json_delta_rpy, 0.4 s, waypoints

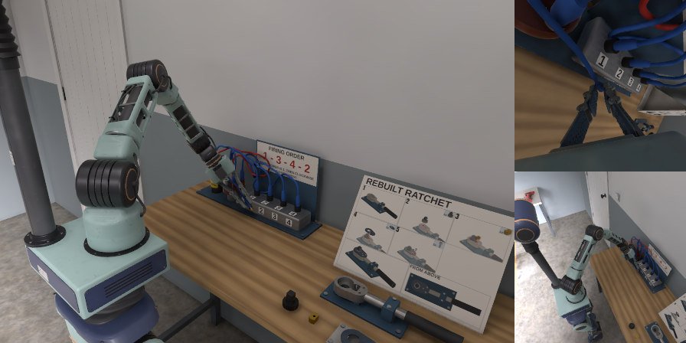R 597 97 76, 31 -53 -79, 62 -51 59, 14. Base. Camera -338 -742 737, 70 59 -40, 65 -76 1

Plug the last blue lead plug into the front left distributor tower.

{"arm": {"position": {"x": 2.7, "y": 25.2, "z": 71.6}, "rotation": {"roll": 14.6, "pitch": -4.5, "yaw": -6.6}, "grip": 0.00}, "base": {"forward": -0.5, "left": -0.3, "turn_left": 0.0}}
